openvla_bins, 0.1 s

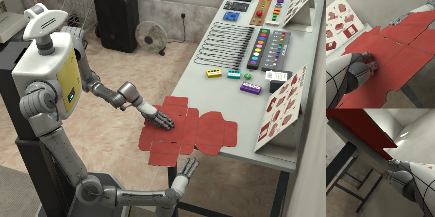R 106 347 1892, 37 14 92, 33 -94 1, 39, tips 30 105 101, 29 155 104, 5 166 110, -19 156 105. L -60 97 2052, 10 77 62, -93 -15 34, 40, tips 31 -106 100, 29 -155 105, 4 -168 108, -19 -157 105. Base. Camera 2240, -4 -74 -67

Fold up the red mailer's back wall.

130 122 136 131 129 127 98 128 128 128 128 128 128 128 128 128 128 128 128 128 128 128 128 128 128 146 128 128 128 128 128 128 128 127 127 128 128 128 128 128 128
